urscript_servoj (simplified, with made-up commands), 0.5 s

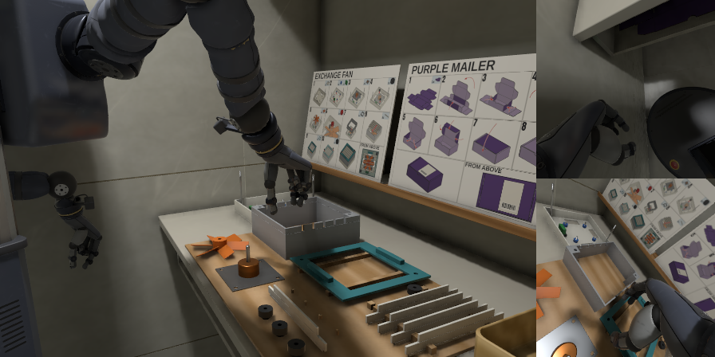R joints 60 117 -103 138 21 -31 71, 285 -441 948, 0 -2 -100, 99 -16 0, 58, tips 15 10 125, 24 83 126, 6 83 125, -10 40 66, -21 39 60. L joints -40 13 -28 125 -18 -74 33, 155 129 737, -40 4 -91, -92 -3 40, 10, tips 15 -29 125, 15 -64 125, 6 -44 74, -10 -40 66, -22 -39 60. Torso joints 770. Base. Camera -427 -875 1189, 81 54 -22, 55 -83 -3
right: servoj([1.0480, 2.0415, -1.8014, 2.4068, 0.3648, -0.5474, 1.2436])
right: rq_move(101)
right: set_thumb([0.015, 0.010, 0.125])
right: set_index([0.024, 0.083, 0.126])
right: set_middle([0.006, 0.083, 0.125])
right: set_ring([-0.010, 0.040, 0.066])
right: set_little([-0.021, 0.039, 0.060])
left: servoj([-0.7017, 0.2291, -0.4839, 2.1788, -0.3134, -1.2875, 0.5692])
left: rq_move(228)
left: set_thumb([0.015, -0.029, 0.125])
left: set_index([0.015, -0.064, 0.125])
left: set_middle([0.006, -0.044, 0.074])
left: set_ring([-0.010, -0.040, 0.066])
left: set_little([-0.022, -0.039, 0.060])
set_torso([0.770])
set_base([0.000, 0.000, 0.0000])

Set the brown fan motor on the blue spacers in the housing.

right: servoj([1.3067, 2.0267, -2.3453, 2.4899, -0.1053, -0.9033, 1.7928])
right: rq_move(100)
right: set_thumb([0.016, 0.010, 0.125])
right: set_middle([0.007, 0.083, 0.125])
left: servoj([-0.6993, 0.2282, -0.4838, 2.1763, -0.3127, -1.2880, 0.5687])
left: set_index([0.014, -0.065, 0.126])
left: set_middle([0.006, -0.043, 0.073])
left: set_little([-0.021, -0.039, 0.060])
set_base([0.000, 0.000, 0.0002])
